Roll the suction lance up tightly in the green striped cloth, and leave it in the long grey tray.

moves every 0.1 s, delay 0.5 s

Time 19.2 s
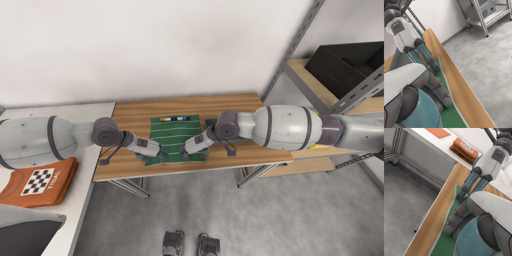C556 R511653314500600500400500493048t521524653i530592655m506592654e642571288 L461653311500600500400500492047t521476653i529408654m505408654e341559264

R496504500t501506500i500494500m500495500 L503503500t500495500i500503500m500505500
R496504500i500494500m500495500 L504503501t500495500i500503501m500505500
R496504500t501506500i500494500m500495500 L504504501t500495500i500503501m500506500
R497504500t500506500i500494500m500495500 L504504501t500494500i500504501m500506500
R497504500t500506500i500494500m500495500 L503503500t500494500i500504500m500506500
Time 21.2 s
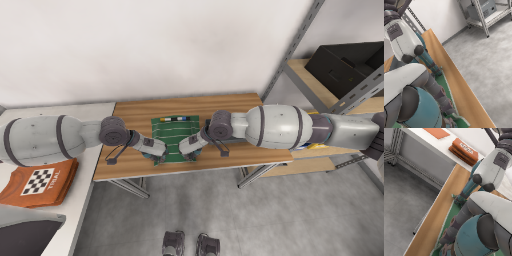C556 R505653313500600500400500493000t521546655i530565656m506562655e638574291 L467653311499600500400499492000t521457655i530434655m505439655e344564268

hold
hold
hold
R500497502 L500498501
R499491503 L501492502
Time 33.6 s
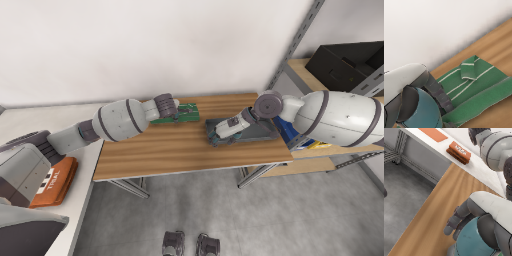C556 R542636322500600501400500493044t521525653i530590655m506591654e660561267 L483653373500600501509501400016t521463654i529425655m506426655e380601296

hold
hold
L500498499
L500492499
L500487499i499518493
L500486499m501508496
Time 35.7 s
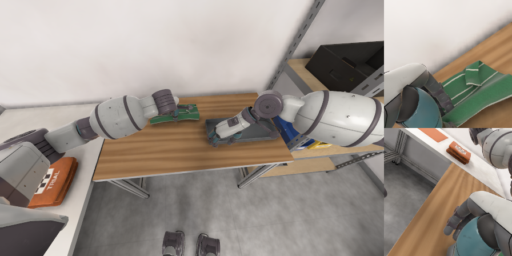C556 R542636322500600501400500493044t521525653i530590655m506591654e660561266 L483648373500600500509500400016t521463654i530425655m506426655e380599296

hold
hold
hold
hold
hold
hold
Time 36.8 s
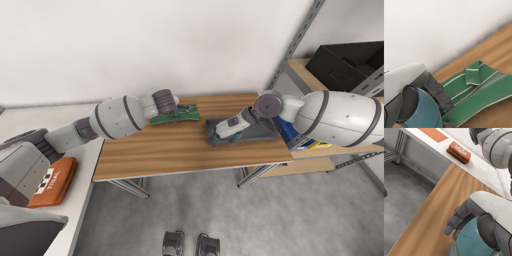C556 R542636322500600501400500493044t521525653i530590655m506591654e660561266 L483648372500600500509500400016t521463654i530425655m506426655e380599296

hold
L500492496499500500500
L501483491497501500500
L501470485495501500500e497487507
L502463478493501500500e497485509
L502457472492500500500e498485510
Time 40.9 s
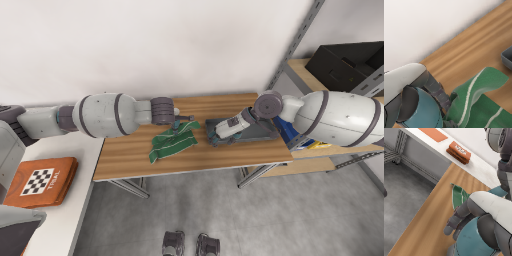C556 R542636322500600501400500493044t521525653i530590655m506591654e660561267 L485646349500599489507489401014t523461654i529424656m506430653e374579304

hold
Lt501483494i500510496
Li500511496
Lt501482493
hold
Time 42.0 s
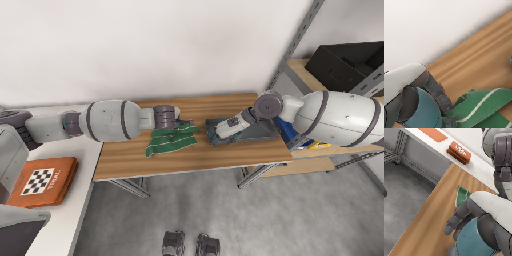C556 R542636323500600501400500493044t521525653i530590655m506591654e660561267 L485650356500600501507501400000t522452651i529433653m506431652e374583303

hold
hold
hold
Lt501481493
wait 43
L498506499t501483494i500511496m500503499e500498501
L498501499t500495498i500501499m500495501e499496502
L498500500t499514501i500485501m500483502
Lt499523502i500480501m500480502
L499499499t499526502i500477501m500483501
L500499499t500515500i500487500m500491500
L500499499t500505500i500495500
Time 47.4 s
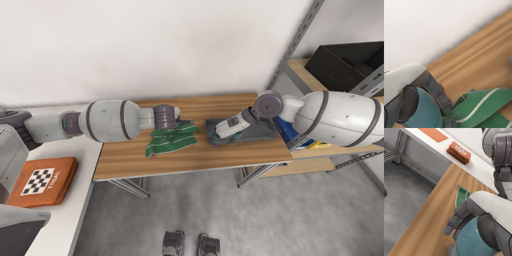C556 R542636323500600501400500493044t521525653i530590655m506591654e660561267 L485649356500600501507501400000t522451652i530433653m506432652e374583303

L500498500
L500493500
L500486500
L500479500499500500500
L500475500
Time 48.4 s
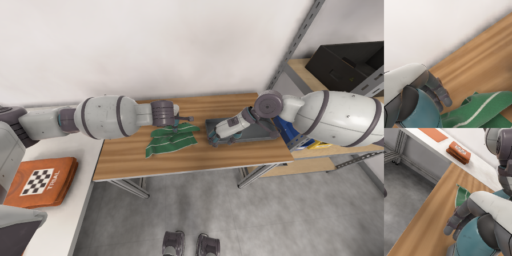C556 R542636322500600501400500493044t521525653i530590655m506591654e660561267 L484643355500600500507500400046t522476653i530409654m506409654e373580303

hold
R495501501500499500500t500498500i500502500m500502500 L496502494500507501500t500501500i500499500m500499500
R488502503500498500500e492500513 L491503487500514500500
R478504506500496500500 L484505479500523500500
R470505508500495500500 L480505474500529499500
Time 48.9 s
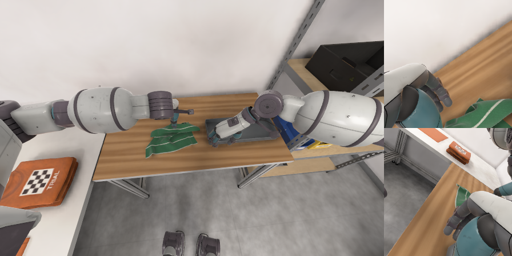C556 R542636322500600501400500493044t521525653i530590655m506591654e660561267 L484636355500600499507499400046t522476653i530409654m506409654e373576305

R464507509499494500500 L478507472500532499500
R460507511500493500500e470509537 L478506471500533499500e462471458
R458508511500493500500 L478506470499533499500e466469460
R458507511500493500500 L478505471499533499500
R459507511500493500500 L478506471499533498500
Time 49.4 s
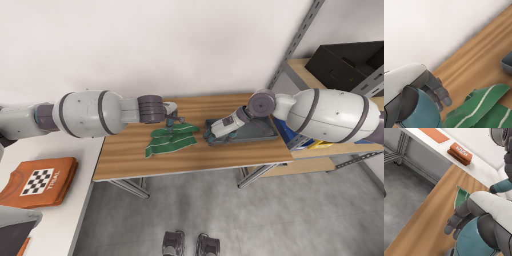C556 R536637324500600501401500489048t521524653i530592655m506592655e657561271 L480637350498600499484499401048t521476653i530408654m506408654e366573299

R460507511500493500500 L479506472499532498500
R466510509500494500500e468508525 L479508473499531499500
R473513507500495500500 L481509475499529499500
R483517505 L485515481499523499500e494489489
R491522502 L490522487499515499500e499497498
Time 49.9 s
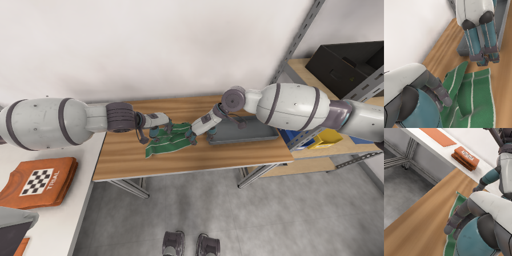C556 R516640329500600499403500477048t521524653i530592655m506592655e642567289 L470640335498600500433499426048t521477653i530408654m506408654e349560280

R498520501 L495523493499508500500
R500516500 L498520496
R500508501501499501500 L500511499499501500500
hold
L500501500
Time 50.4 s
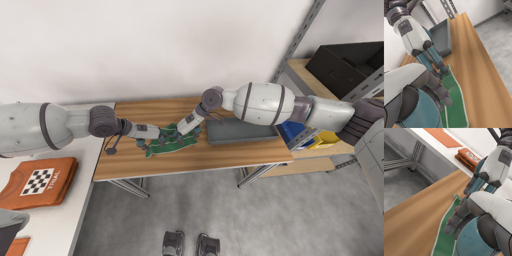C556 R502647333501600499405500469048t521524653i530592655m506592655e627572301 L461645323499600501406500465048t521477653i530408654m506408654e342551268

hold
hold
R500501500
R500502500 L500502500
R500504500 L500504500
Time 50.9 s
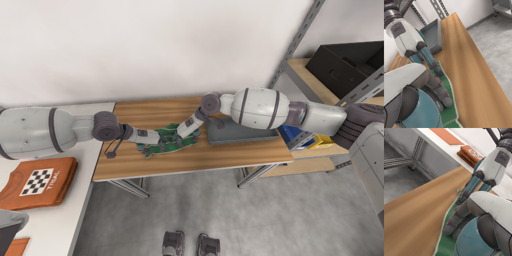C556 R501652333500600500405500468048t521524653i530592655m506592655e626576300 L460652322500600500405499469048t521477653i530408654m506408654e342553269

R500505500 L500504500
L500503500
L500503500
R501505500i500501500
Rt501501500 Lt500499500
hold
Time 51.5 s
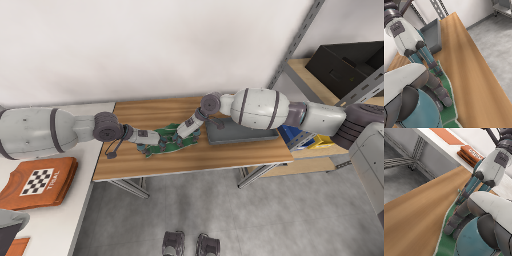C556 R501653333500600500405500469048t521523653i530592655m506592655e626576300 L460653322500600500405500469048t521477653i530408654m506408654e342553269

hold
Ri500501500
Rt501501500i501500500m500499500 Lt500498500m500501500
R499504500t501504500i500496500m500495500 L500504501t500495500i500504500m500504500
R498504499t500505500 L502504501m500505500
R497504499i500496500m500495500 L503503501t500495500i500504500m500505500
R497504499t500504500i500495500m500495500 L503503501t500495500i500504500m500505500
R497504499t500504500m500495500 L503504502t501495500i500504500m500505500
R497504499t501504500i500496500m500495500 L503504502t501495500i500504500m500505500
R497504499t501505500i500496500m500495500 L503503501t501495500i500503500m500505500
R497504499t501505500i500496500m500495500 L503503501t500494499i500503500m500505500
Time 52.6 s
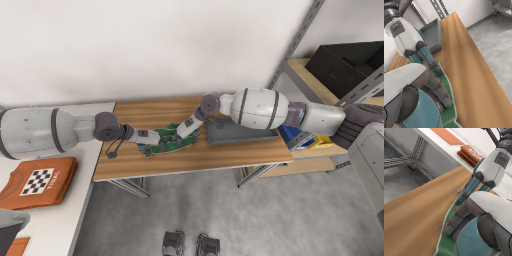C556 R501653333500600500405500469044t521525653i530590654m506589655e625576301 L460653322499600500405499469043t521475653i530410654m506411654e343553270

R497504499t501505500i500496500m500495500 L503504502i500503500m500505500
R497504499t500506500i500496500m500495500 L503503502t500495500i500503501m500505500
R497504499t500506500i500496500m500495500 L503503502i500503501m500505500
R496504499t500506500i500496500m500495500 L503504502t500496500i500503500m500505500
R496504499t501507500i500496500m500495500 L503504502t500495500i500504500m500505500
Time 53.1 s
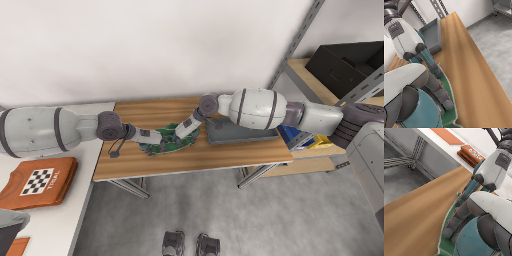C556 R499653333500600500405500469034t521528653i530583654m506581655e624576301 L462653323499600500405499469032t521471654i529416654m506419654e343554272

R496504499t501507500i500496500m500495500 L503504502t500494500i500504500m500505500
R496504499t501502500i500496501m500495500 L503503502t501494500m500505500
R496504499i500496500m500494499 L503504502t501493500i501504501m500505500
R496504499i500495500m500494500 L503504502t501493500i501504501m500505500
R497504499i500494500m500495500 L503503501t500498500i500504500m500505500
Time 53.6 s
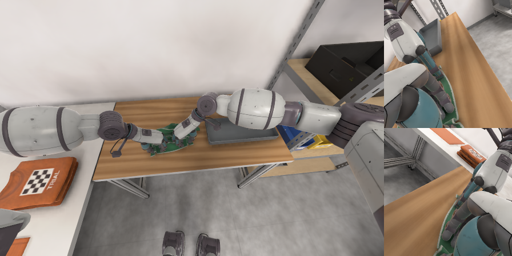C556 R498653332500600500405500469022t521533654i530577654m506573655e623577302 L463653323499600500405499469021t521466653i529423654m506427654e344555273

R498504499m500495500 L502504501i500506500m500505500
Ri500494500 Li500506500m500504500
Ri500494499 Li500505500
Rt501507499i500498499 Lt501495499i500502499
Rt501514497i500495498m500497499 Lt501488498i500505498m500503499
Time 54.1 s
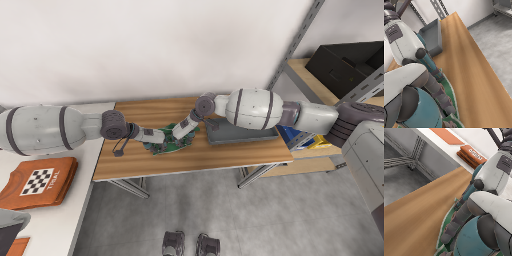C556 R496652332500600500405500469013t521534654i530570655m506565654e622577303 L465653324499600500405499469006t521459654i530430655m506434655e345556275

Rt502519496i500493497m500496498 Lt502483496i499508497m500504498
Rt502517496i500492497m501496498 Lt502482494i499509496m500505497
Rt502514496i499492497 Lt502483495i499510496
Rt502514496i499491497
Rm500497498 Li500511496
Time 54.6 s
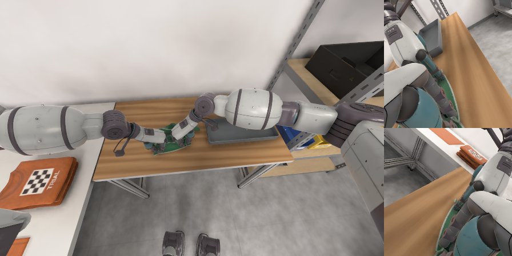C556 R495652332500600500405500469006t521535654i530562654m506560654e622577303 L466653324499600500405499469001t521460654i530437655m506440655e345556275

hold
R500501501 L499501501
R499496502i499491496 L500496502
R499489503t502515496 L500489503
R499482504 L501482504
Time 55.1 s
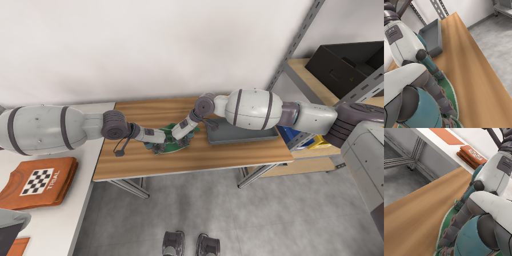C556 R496653332500600500405500469000t521543653i530561654m507558654e622577303 L466653324499600500405499469000t521455653i530437655m505441654e345556275

R499481503 L500481504
R498485502 L501485504
R499491502 L500491503
R500496502
R500499501 L500499501
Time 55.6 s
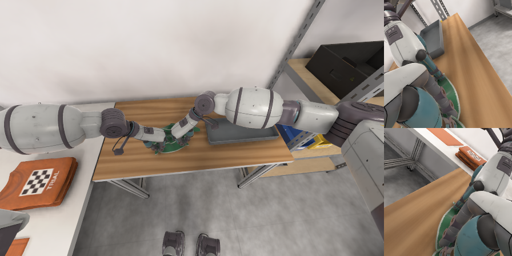C556 R495650332500600500405500469000t521544653i529562654m506559653e622576303 L466650324499600500405499469000t521455653i531437655m505441654e345555274

L500500500
hold
hold
R501494503500503500500e503493500 L500495505500502499500
R502487507500507500500 L501488511500505499500
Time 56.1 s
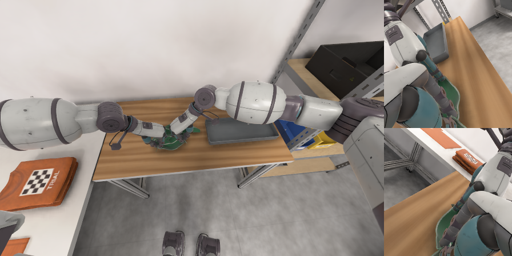C556 R495644333500600500405500468000t521544653i529562654m506559654e622574304 L466644326500600500405500469000t521455653i531437655m505441654e344553274

R503478512500510500500 L502480518500509500500
R503475515500512500500 L502477521500511500500
R503470519500511500500 L501473526500511500500
R503470520500510500500e504482503 L501472526500510500500
R502473521500507500500e502483504 L501474526500508500500
R502475522500505500500e499484505 L501476525500505500500
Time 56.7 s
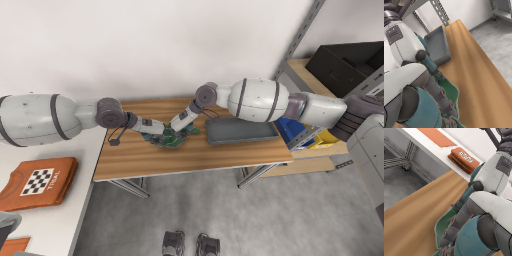C556 R495641335500600500403500474000t521544653i529562654m506559654e623572304 L466641329501600500404501473000t521455653i531437655m505441654e345553275

R501477522500503500500 L501476524500503500500
R500477523 L500477524
R500478523 L499477524e507492513
R500478523 L500477525
R499479523 L500477525500500501500
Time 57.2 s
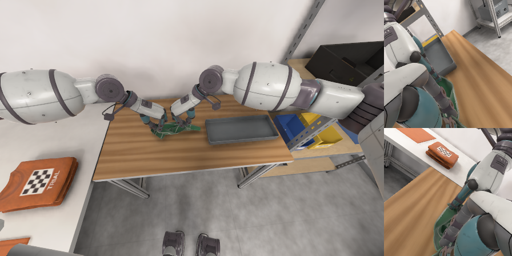C556 R497627345500600500400500491000t521544653i529562654m506559654e625564305 L467628341501600500400501490000t521455653i531437655m505441654e348550281

R500481523e491488507 L500479525
R500484521 L500482522
R500485519 L499484520
R499488516 L499487517
R499487517 L499486518
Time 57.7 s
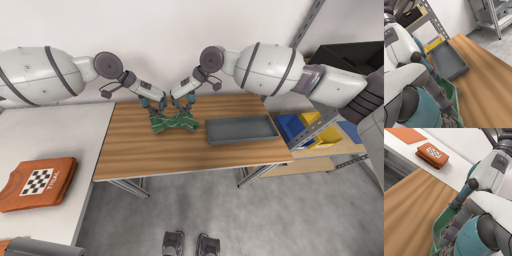C556 R497615356500600500400500493000t521544653i529562654m506559654e622558308 L467616354501600500400501492000t521455653i531437655m505441654e351547288

R499487517 L500486518
R499488517 L499487518
R500489515 L500488516
R500491513 L499491513
R500494507 L500495508
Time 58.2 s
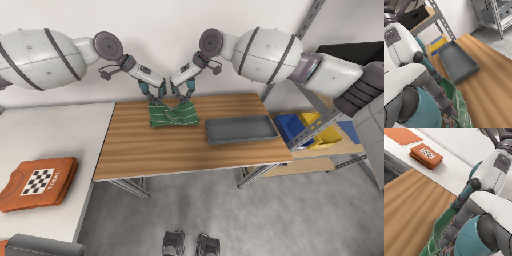C556 R497607366500600500400500493000t521544653i529562654m506559654e618555312 L467607364500600500400500492000t521455653i531437655m505441654e355546293

L500498503
hold
hold
hold
hold
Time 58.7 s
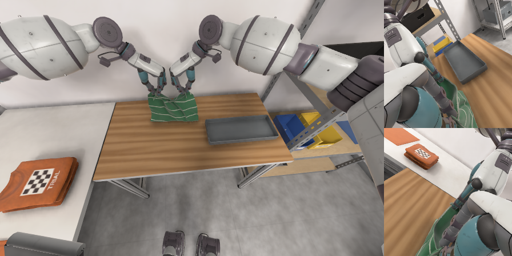C556 R496602374500600500400500493000t521544653i529562654m506559654e614553314 L466602372500600500400500492000t521455653i531437655m505441654e358545298

hold
hold
hold
hold
hold
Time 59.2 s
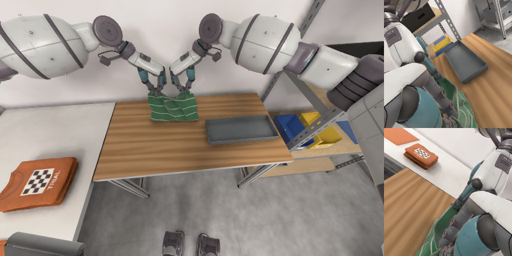C556 R497602374500600500400500493000t521544653i529562654m506559654e614552315 L466601372500600500400500492000t521455653i531437655m505441654e358545298

hold
hold
hold
hold
R500503493e505498498 L500502493
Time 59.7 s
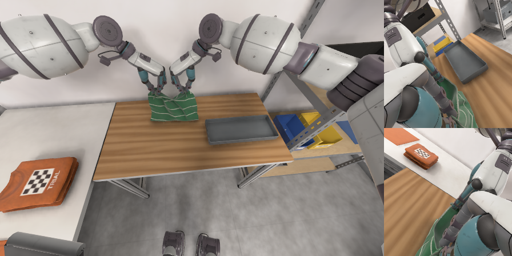C556 R497602374500600500400500493000t521544653i529562654m506559654e614552315 L466602372500600500400500492000t521455653i531437655m505441654e358545298

R501506485e510499495 L501505484
R502509473e515502491 L502510472
R502511465e519505488 L503512465
R503515459e520507487 L503515459
R503518458e520508487 L503517458
R502519460e518508487 L504519459e488500481
R502521461e516509487 L503522460
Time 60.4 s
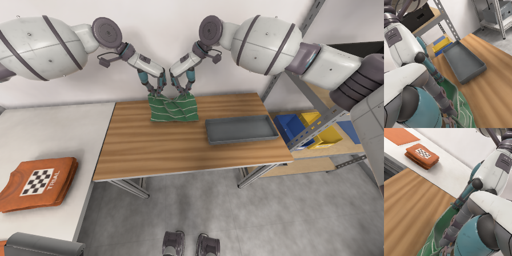C556 R497603371500600500400500493000t521544653i529562654m506559654e615552313 L467602369500600500400500492000t521455653i531437655m505441654e357545296

R502524462e515511487 L503523462
R503525463e514512487 L503526463
R503526464e512512488 L503526465
R503524468e511512489 L502525468
R501520475e507510492 L501519475
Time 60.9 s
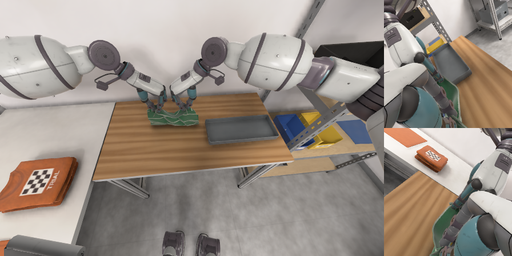C556 R498610352500600500400500493000t521544653i529562654m506559654e625555307 L468610350500600501400500492000t521455653i531437655m505441654e351545287

R501513483 L501513483
R500506492 L501506492
L501504497499501499500
L500500501
hold
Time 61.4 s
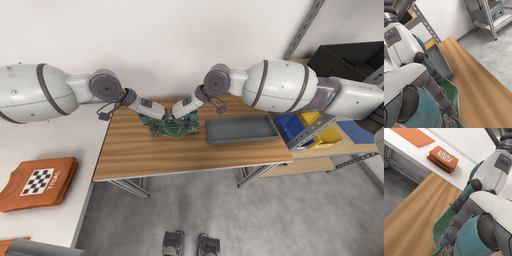C556 R499623334500600500400500493000t521544653i529562654m506559654e631560301 L470623332500600501400500492000t521455653i531437655m505441654e347547280

hold
hold
hold
hold
R500496506 L500496506
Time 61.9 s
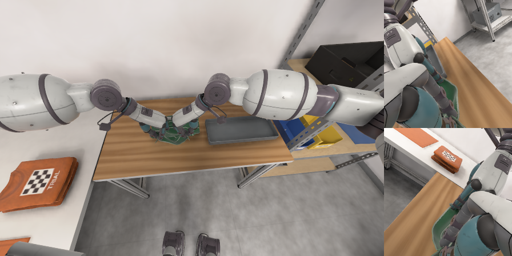C556 R499627329500600500400500493000t521544653i529562654m506559654e632562300 L470626327501600500400501493000t521455653i531437655m505441654e346548278

R500491513 L499490514501499501500
R499483525 L498482525
R498478534 L498477534
R497474541e487487513 L497473542
R497474545e485486515 L497472546
R497473547e483486516 L496472548
R496474547e480489516 L496473548
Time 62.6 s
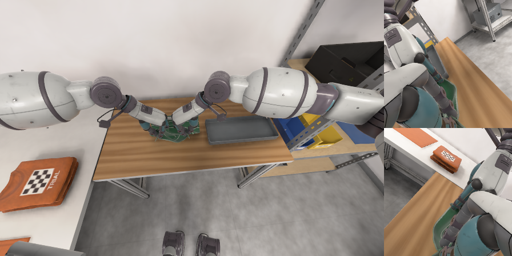C556 R499625332500600500400500493000t521544653i529562654m506559654e632562301 L470624330500600500400500492000t521455653i531437655m505441654e346548279

R496477549e478490516 L496476550
R496484550e475493516 L496482551
R497495552e473498516 L496493553500500501500
R496502554e470501516 L496500555
R496514552e469507515 L496513553e524505526
